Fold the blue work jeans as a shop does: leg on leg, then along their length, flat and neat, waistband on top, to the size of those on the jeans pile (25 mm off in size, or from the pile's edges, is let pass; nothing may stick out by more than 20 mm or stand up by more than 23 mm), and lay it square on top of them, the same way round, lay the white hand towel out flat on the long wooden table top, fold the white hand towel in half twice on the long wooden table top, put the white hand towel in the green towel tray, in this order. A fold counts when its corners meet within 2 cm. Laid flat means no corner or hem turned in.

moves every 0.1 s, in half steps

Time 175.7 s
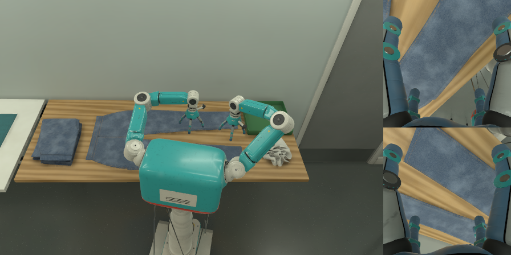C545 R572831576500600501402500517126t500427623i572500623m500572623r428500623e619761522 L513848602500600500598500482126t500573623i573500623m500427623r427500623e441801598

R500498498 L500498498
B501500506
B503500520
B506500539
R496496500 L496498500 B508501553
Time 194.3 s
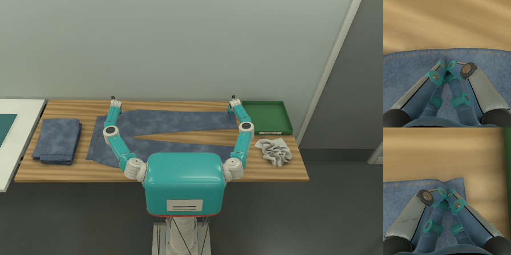C545 R591901696503582557568540439000t500495625i504500627m500505627r496500627e600850593 L375902682481582554547459578000t500504625i505500627m500495627r495500627e391856581

R499454488 L501456490
R501458490 L501458490498500500500
R501464490498500500500t500502498i496500498m500496498r503500498 L501466492t500499498i496500497m500503497r504500497
R501470492t500501498i499500496m500499496r501500496 L499472492i499500496m500501496r501500496
R499480494r501500496 L501478494t500499498
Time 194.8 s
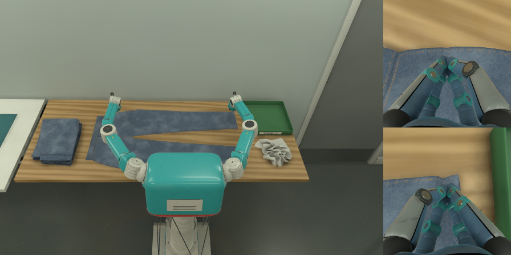C545 R591891693503583556568539438001t500493625i507500628m500507628r493500627e604844592 L375893680481582553547460579000t500507625i507500627m500493627r493500627e389851579

R500486496t500508495i489500491m500490491r510500491 L502484496t500491494i487500489m500513489r513500489
Ri490500493r510500493 Lt500492496i489500493m500511493r511500493
R500494498t500506497i491500495m500492495r508500495 Lt500494497i491500495m500508495r508500495
Ri492500495 Lt500495497i492500495
Rt500505497
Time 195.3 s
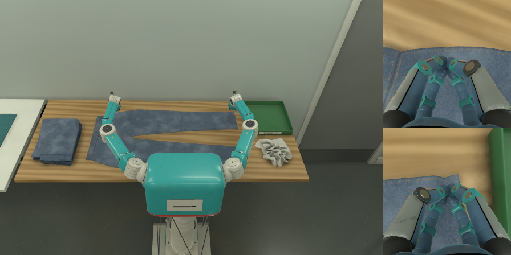C545 R591890693503583556568540438000t500494624i507500625m500507624r493500625e604843591 L375891680481582553547460579000t500506624i507500625m500493624r493500625e388850579

Rt500504497i493500495m500493496r507500496 L500498498500500502500t500496497i493500496m500507496r507500496
R500498498500498498500t500490502i507500501m500508501r492500501 L500498498500502502500t500510502i507500501m500492501r492500501
R500498498500494496500t500464503i535500503m500535503r464500503 L500496498498506504500t500536504i535500503m500464504r464500503
R500498498499490494500t500450501i552500500m500548501r452500501 L500496498497510506500t500550501i552500500m500447500r452500501
R498498498501486492500t500457497i546500497m500547497r454500497 L500496498497514508500t500544497i546500497m500454497r454500497
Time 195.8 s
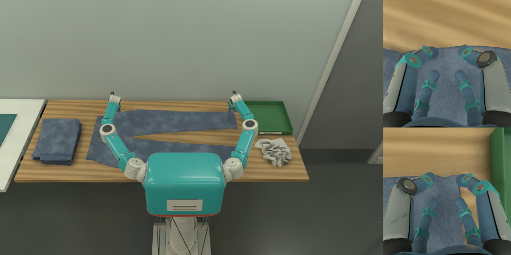C545 R591890693503583556571537441057t500462627i534500628m500533628r467500628e604843592 L375891680481582553552462577058t500538628i534500628m500466628r466500628e388850579

R498498498501482488500m500529495 L500496498497518510500
R498496498499480486500 L500496498495520515500t500509497
R496496498499478486500r495500498 L500498500495522515500r495500498
R496496498501478486500i501500499 L502496500495522515500i501500499
R496498498500478484500 L500496498495522515500
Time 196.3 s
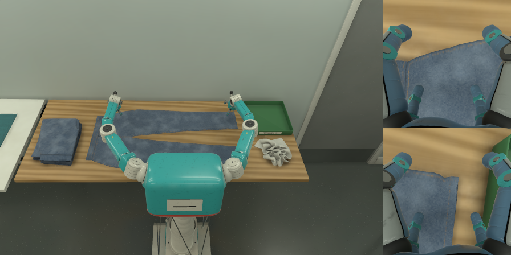C545 R590890693503582557585528456110t500438623i561500623m500561623r439500623e604843591 L375891680481582554569473567109t500561623i561500623m500438623r439500623e388850579

R496496500500478484500t500501500m500499500 L500496498495522515500t500499500m500501500
R496496500499478486500r501500500 L500496500495522513500r501500500
R496498500499478486500 L500496500493522513500
R496498498501478486500 L500496500493522515500
R498498500500478484500 L500496500495522515500
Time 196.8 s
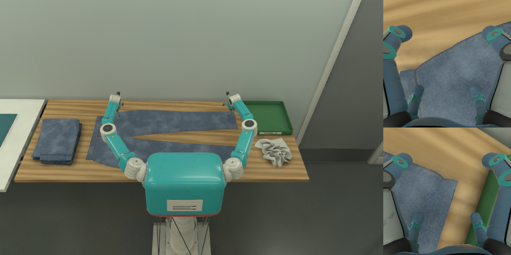C545 R589890693503582557596515474108t500439623i561500623m500561623r439500623e603844592 L375891680481582553584486552108t500560623i561500623m500439623r439500623e389849580

R498498500498478484500 L500496500495522515500
R496496500499478486500 L500496500495522515500
R496496500501478486500 L500498502495522515500
R496496500501478486500 L500496500495522513500
R496498500500478484500 L500496500495520513500
